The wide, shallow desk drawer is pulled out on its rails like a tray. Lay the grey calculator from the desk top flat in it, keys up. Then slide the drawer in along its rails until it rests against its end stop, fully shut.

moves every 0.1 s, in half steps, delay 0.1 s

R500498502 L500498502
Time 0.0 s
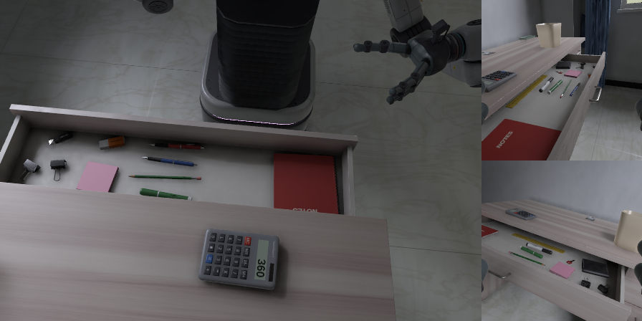C561 R404657445530507405408477469126t500425646i512574647m488574647e437727527 L574661390405511470471511595126t500575645i512426647m488426647e634718477

L495498495
L487496484502496500500
L471494464506492497500
L454494445509488494500
L441496429511486494500
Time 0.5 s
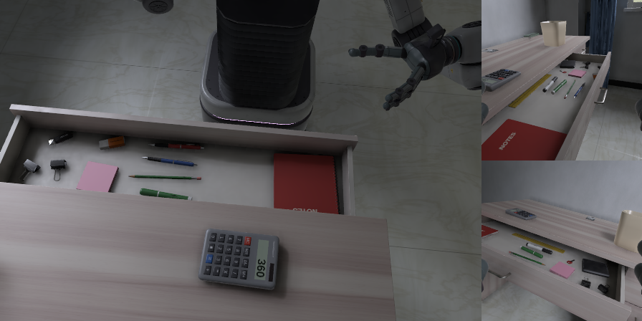C561 R404657445530507405408477469126t500425646i512574647m488574647e437727527 L570661384407513467468509594126t500575645i512426647m488426647e634717474

L435498422511484494500
L433498419511482494500e481476426
L432498417511482494500e472476424
L430500415511482494500e468474422
L432504417513482492500e464470425
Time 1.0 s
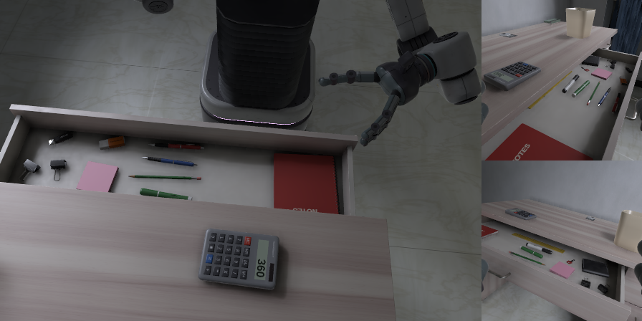C561 R404657445530507405408477469126t500425646i512574647m488574647e437727527 L554661363413522456455501590126t500575645i512426647m488426647e632710456

L433504419513482492500
L433504419511482494500
L430508417511482494500
L430510415511482494500e438468436
L432510417511482494500e432466439
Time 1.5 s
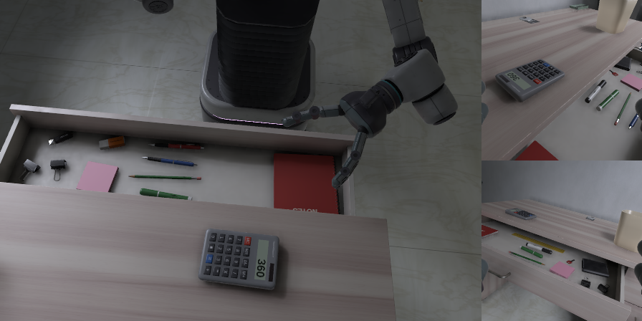C561 R404657445530507405408477469126t500425646i512574647m488574647e437727527 L536664340422532447443495582126t500575645i512426647m488426647e622702438

L433512419513482494500e431462443
L433514419513482494500e429456446
L433516419511482494500e426452450
L433518419511482492500e421448453
L433518419511482492500
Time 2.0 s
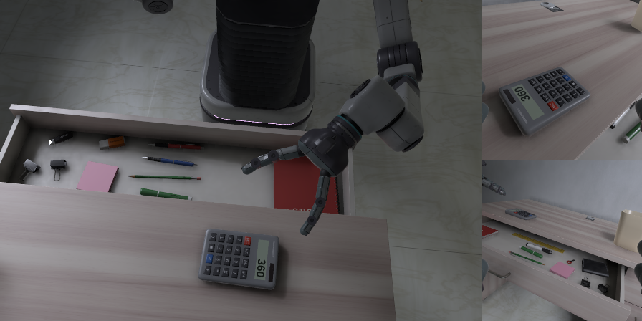C561 R403657445530507405408477469126t500425646i512574647m488574647e437727527 L519669318432543440431490572126t500575645i512426647m488426647e605692424

L433520420511482494500
L440520427511484494500
L449516442509486494500
L465510462506490497500
L482506481
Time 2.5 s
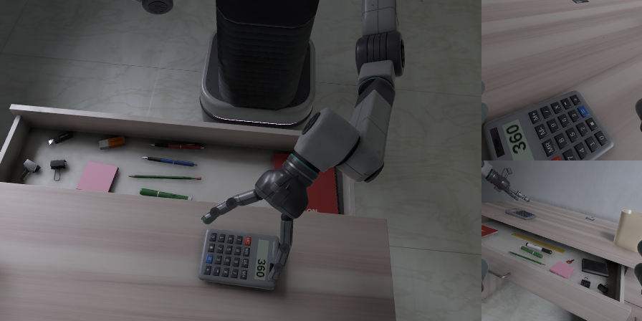C561 R403657445530507405408477469126t500425646i512574647m488574647e437727527 L504674299443552437422488561126t500575645i512426647m488426647e585675414

hold
hold
hold
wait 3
L503494504
L503492504
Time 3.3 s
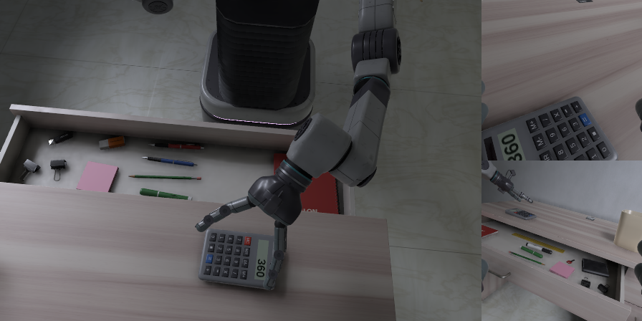C561 R403657445530507405408477469126t500425646i512574647m488574647e437727527 L503675297444552436421488560126t500575645i512426647m488426647e582672413

hold
L503496504
hold
L502498502
L497504494
L489514486
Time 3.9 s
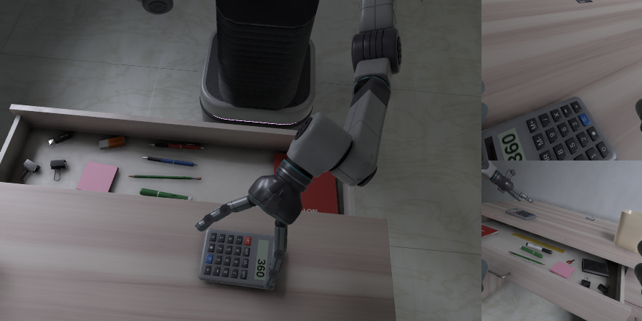C561 R403657445530507405408477469126t500425646i512574647m488574647e437727527 L503675298444553436421488560126t500575645i512426647m488426647e582671413

L480528477
L476536470
L479542473
L487538482
L493534493
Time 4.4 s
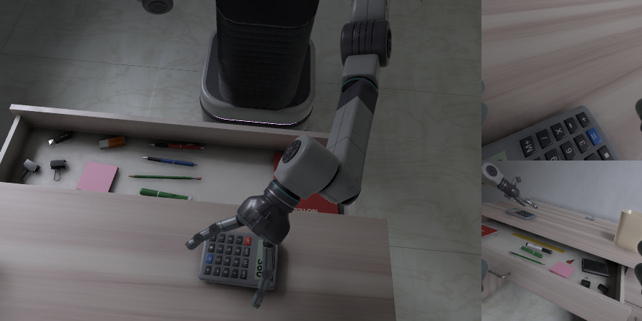C561 R403657445530507405408477469126t500425646i512574647m488574647e437727527 L498683291443553437421488560126t500575645i512426647m488426647e572663413

L498520502
L506506513502500498500
L512498524507502493500
L518496544514506487500
L525496561521510480500
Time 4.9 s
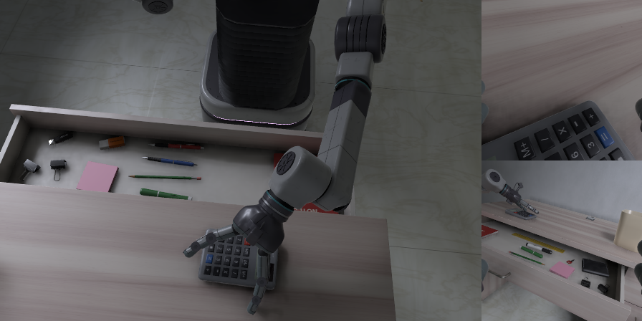C561 R403657445530507405408477469126t500425646i512574647m488574647e437727527 L497689290444555438421488560126t500575645i512426647m488426647e570662413

R502496502 L524496569526510477500
L523496573528512475500
L517494574530512474500
L515494574530512474500e489476498
L509494572528512475500e480472500
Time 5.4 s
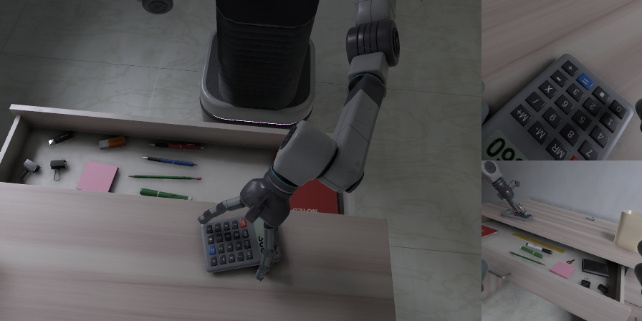C561 R403657445530507405408477469126t500425646i512574647m488574647e437727527 L502690307453577457424490565126t500575645i512426647m488426647e578664412

L505496564526512477500e478470500
L504496548519508482500e479472498
L504496532512506490500
L506494513507502495500
L512496500
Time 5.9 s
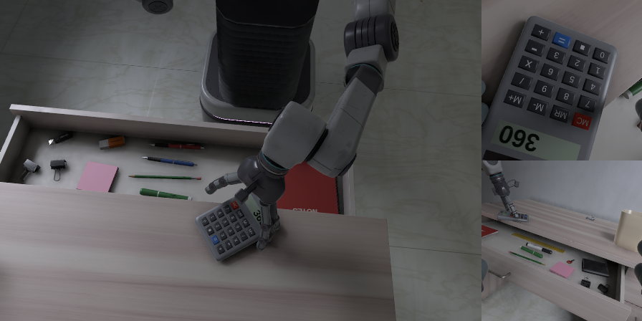C561 R403657445530507405408477469126t500425646i512574647m488574647e437727527 L504690321464590476428490569126t500575645i512426647m488426646e575661412

L511496496
hold
hold
hold
L507500505498506498500t500495500i500505500m500505500
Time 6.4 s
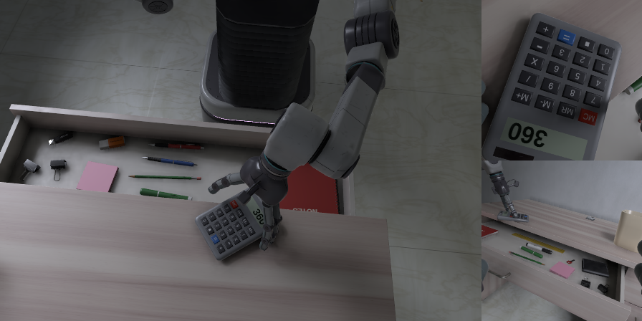C561 R403657445530507405408477469126t500425646i512574647m488574647e437727527 L505690320465591477428490569126t500575645i512426647m488426647e575659412

L512502508497512496500
L520506511499520492500t500495500i500505500m500505500
L525506514496528489500t500496500i500504500m500504500
L527506514496528489500t500496500i500504500m500504500
L524506512496524489500
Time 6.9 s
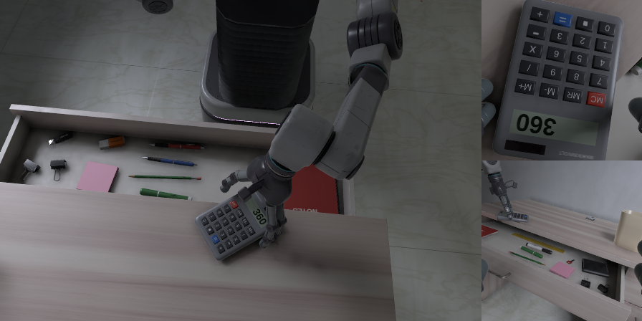C561 R403657445530507405408477469126t500425646i512574647m488574647e437727527 L509691322468593480440496580118t500568646i512433647m488433647e577660411

L518502509499516492500t500498501i500502501m500502501
L512502508499510496500t500489503i500509502m500509502
L507500505500504498500t500480503i500516502m500516502
Lt500480502i500516502m500517502
L503500504t500488500i500510500
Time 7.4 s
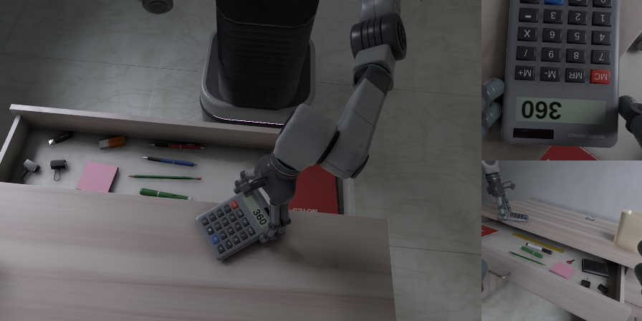C561 R403657445530507405408477469126t500425646i512574647m488574647e437727527 L512692323471594482449501586097t500556648i512443648m488440648e579660411

Lt500512497i500492498m500493499
Lt500506498i500497499m500499500
Lt500490500i500508501m500509501
Lt500471499i500523501m500523500
Lt500468498i500526500m500528500
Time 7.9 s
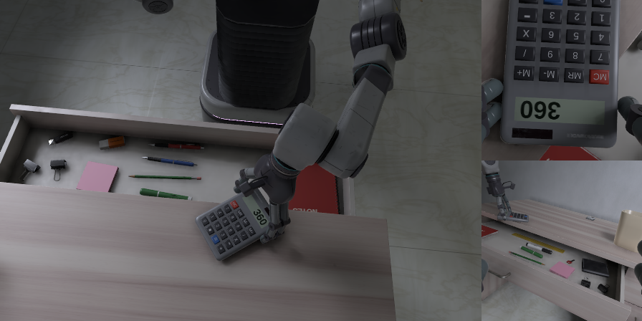C561 R403657445530507405408477469126t500425646i512574647m488574647e437727527 L512692324471594482449501586097t500556647i512442648m488441648e579660411

L503498504t500471497i500526499m500526499
L503486504
L501472508
L498452521500488502500i500523500m500523500
L494444538500476502500
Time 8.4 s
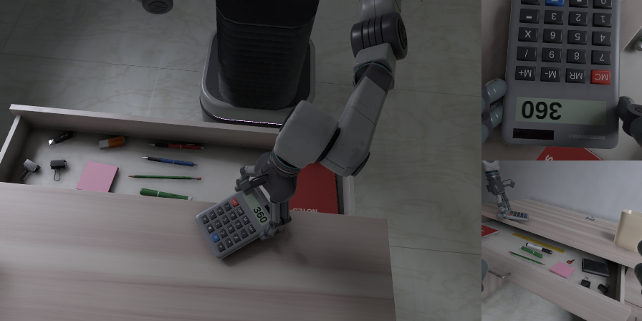C561 R403657445530507405408477469126t500425646i512574647m488574647e437727527 L512689324471594482448500585093t500555646i512445648m488445647e579659411

L491456550500468500500
L490476557500464500500
L490492559500462500500
L490496559500462502500
L490496559500462502500e513518504
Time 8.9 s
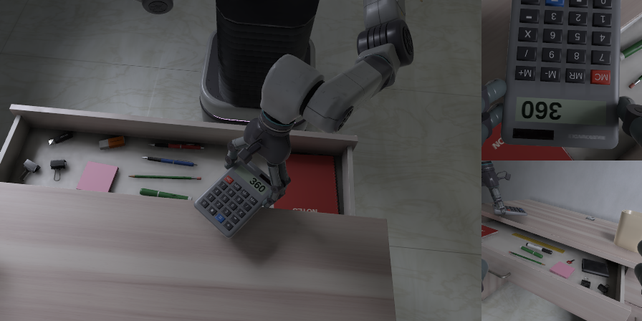C561 R403657445530507405408477469126t500425646i512574647m488574647e437727527 L509683337478594474425500566093t500555646i512445648m488445647e584665412

L490498559500462500500e514506501
L490498559502462500500e512496498
L490498557502462500500e508492497
L490498557500464502500e506488497
L490502557500464500500e504486497
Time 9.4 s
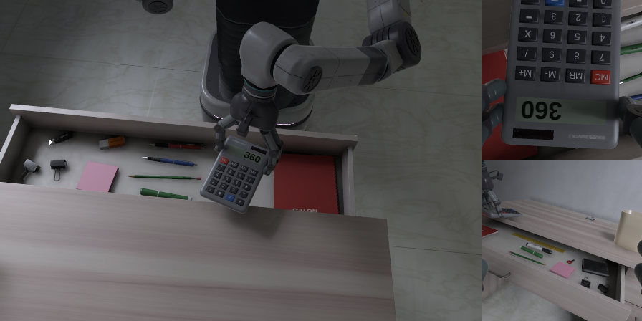C561 R403657445530507405408477469126t500425646i512574647m488574647e437727527 L506683351488594468407500537093t500555646i512445648m488445647e588667412

L490516557500464500500e504486497
L489534553502466500500e504490497
L493556538502474502500e504510501
L498574521500486502500
L501588508500494500500
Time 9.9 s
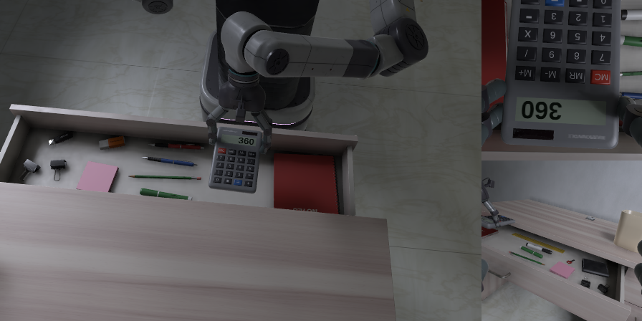C561 R403657445530507405408477469126t500425646i512574647m488574647e437727527 L503692363496594466400500510093t500555646i512445648m488445647e590665411

L503584504
L500574502
L501564504
L502546502
L502528502
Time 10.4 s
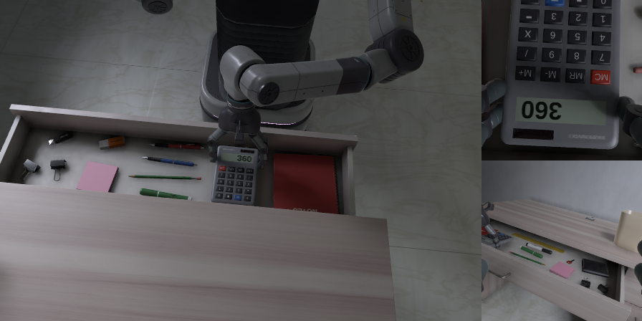C561 R403657445530507405408477469126t500425646i512574647m488574647e437727527 L503713364497594466400500508093t500555646i512445648m488445647e592674414

L502510502
hold
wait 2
L502498502
L502502502
L500506502
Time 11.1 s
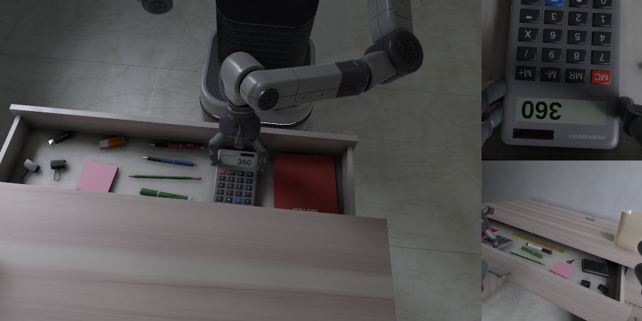C561 R403657445530507405408477469126t500425646i512574647m488574647e437727527 L504716364497594466400500508093t500555646i512445648m488445647e593676415

L500506502
L500506502
L502506502
L502508502
L502496502
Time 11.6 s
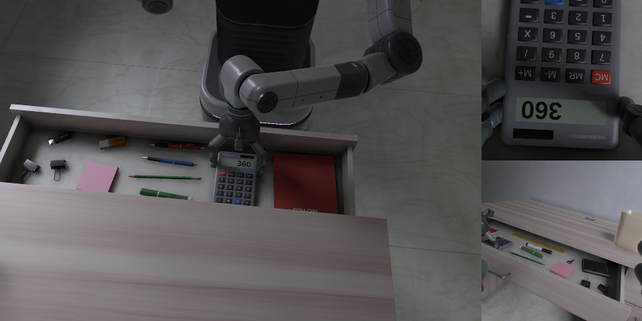C561 R403657445530507405408477469126t500425646i512574647m488574647e437727527 L503718364497594466400500509093t500555646i512445648m488445647e593677415

hold
hold
hold
hold
hold
Lt500478500i500517501m500517501
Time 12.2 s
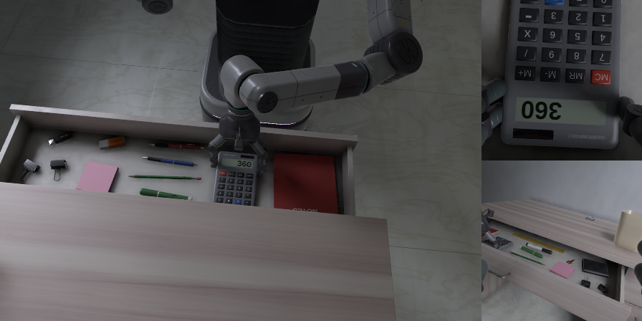C561 R403657445530507405408477469126t500425646i512574647m488574647e437727527 L503718364497594466400500508095t500556647i512444648m488444647e593677415

Lt500492501i500506501m500506501
Lt500501500i500499500m500499500
Lt500501500i500499500m500499500
Lt500501500i500498500m500498500
Lt500502500i500498500m500498500
Lt500507500i500494500m500494500
Lt500511499i500491500m500491500
L502498500t500508499i500493499m500493499
Li500497499
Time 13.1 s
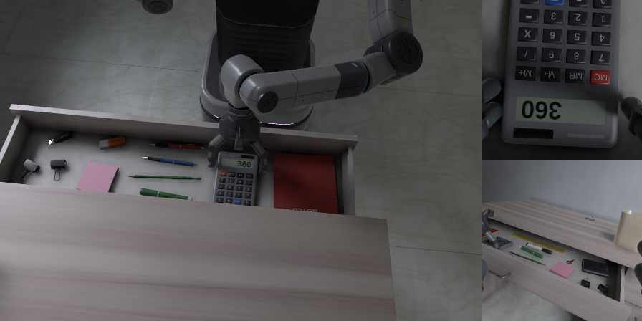C561 R403657445530507405408477469126t500425646i512574647m488574647e437727527 L503718364497594466400500508110t500564646i512437648m488437647e593677415

hold
hold
L500494502
L500482502
L502466502
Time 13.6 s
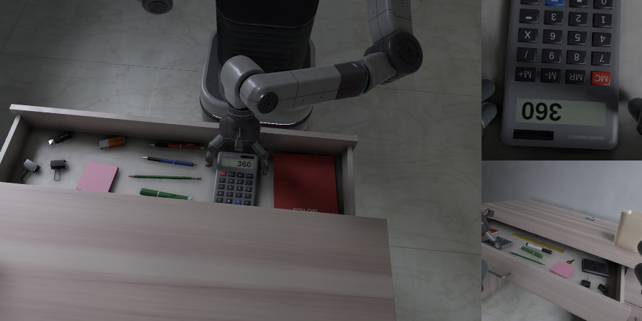C561 R403657445530507405408477469126t500425646i512574647m488574647e437727527 L503718363497594466400500509117t500568645i512434647m488434646e593677415

L501438504
L499416508500502500500
L486406527498508500500
L476416549498514502500
L462444572496520503500
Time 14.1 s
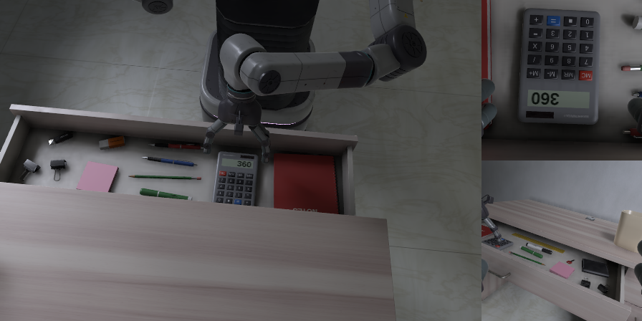C561 R403657445530507405408477469126t500425646i512574647m488574647e437727527 L502702365496594465401500511117t500568645i512434647m488433646e592670413

L454470585496524501500
L448488595496526501500e472514503
L448494597496526503500
L448498597496526503500
L450498594496526503500
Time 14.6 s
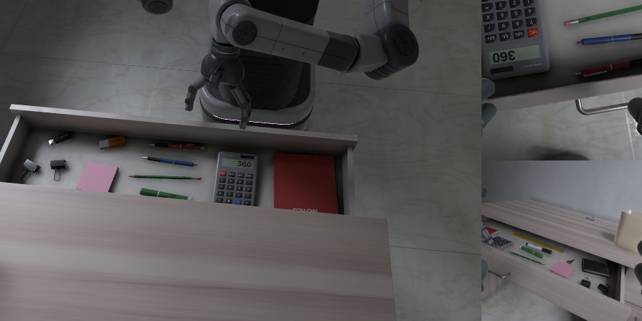C561 R403657445530507405408477469126t500425646i512574647m488574647e437727527 L490695387487592464405499531117t500568645i512434647m488433646e586670412

L448498595496526503500
L448500595496528503500
L447512589496528503500
L447532578496528503500e462524515
L453560555496526503500e475536517
